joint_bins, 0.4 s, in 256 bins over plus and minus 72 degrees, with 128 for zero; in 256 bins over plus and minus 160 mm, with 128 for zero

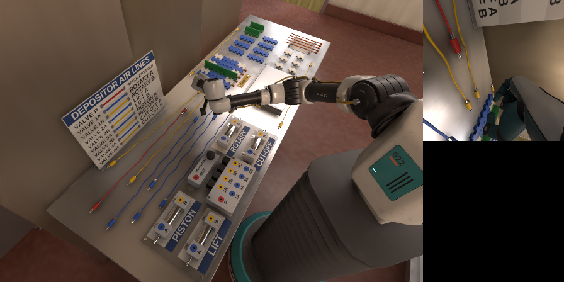R joints -4 51 83 -5 -78 32, 308 -694 929, -50 -52 -69, 73 -68 -2, 12, tips 18 28 106, 18 66 108, 6 44 74, -10 40 66, -21 39 60. Torso joints 411. Base. Camera 548 118 1688, -20 -55 -81, -96 25 7

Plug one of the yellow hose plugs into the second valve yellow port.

132 120 111 117 139 130 30 128 128 128 128 128 128 128 128 128 128 128 128 128 128 128 128 128 128 128
